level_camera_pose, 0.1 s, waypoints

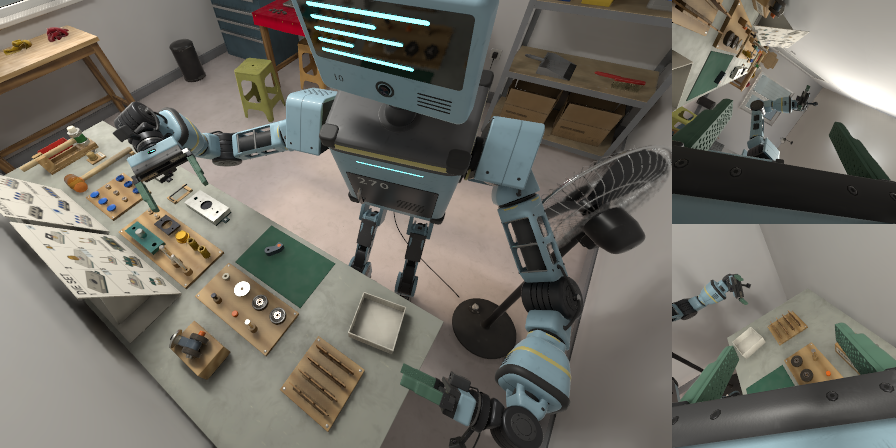R -391 481 464, 52 41 -75, -84 11 -53, 110. L 101 694 119, -90 -2 44, -15 -93 -34, 110. Base. Camera 902, -5 80 60, 100 7 0
R402620366552541425416511447110 L525674280410498544485407466110 B500500500

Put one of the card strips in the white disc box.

R407633350558541430419522445110 L525673280 B499500500
